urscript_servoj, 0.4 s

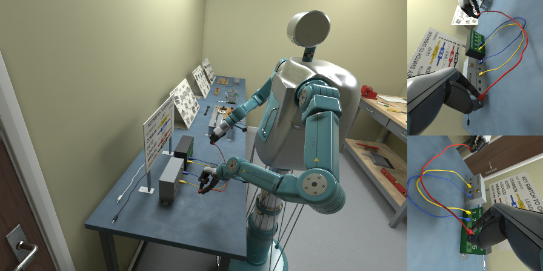R joints 14 46 -59 124 -2 -55 16, 354 -146 138, 37 -21 -90, 62 78 7, 0, tips 15 37 124, 16 59 125, 6 45 65. L joints 5 63 -45 121 16 -33 4, 367 254 137, 38 18 -91, -56 83 -7, 1, tips 14 -35 124, 16 -56 126, 7 -45 65. Torso joints 520. Base. Camera 330 953 770, 7 -88 -48, -99 -12 8
servoj([0.2466, 0.7963, -1.0364, 2.1725, -0.0293, -0.9628, 0.2878]) # right
rq_move(255) # right
set_thumb([0.015, 0.037, 0.124]) # right
set_index([0.016, 0.059, 0.125]) # right
set_middle([0.006, 0.045, 0.065]) # right
servoj([0.0901, 1.0948, -0.7851, 2.1036, 0.2870, -0.5711, 0.0647]) # left
rq_move(253) # left
set_thumb([0.014, -0.035, 0.124]) # left
set_index([0.016, -0.056, 0.126]) # left
set_middle([0.007, -0.045, 0.065]) # left
set_torso([0.520])
set_base([0.000, 0.000, 0.0000])

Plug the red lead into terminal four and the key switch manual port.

servoj([0.2862, 0.8262, -1.0560, 2.1460, 0.0391, -0.8850, 0.2327]) # right
set_thumb([0.016, 0.042, 0.123]) # right
set_index([0.016, 0.054, 0.123]) # right
servoj([0.1708, 1.0893, -0.8567, 2.0722, 0.3692, -0.5358, -0.0302]) # left
rq_move(255) # left
set_thumb([0.014, -0.041, 0.123]) # left
set_index([0.017, -0.049, 0.124]) # left
set_middle([0.007, -0.044, 0.064]) # left
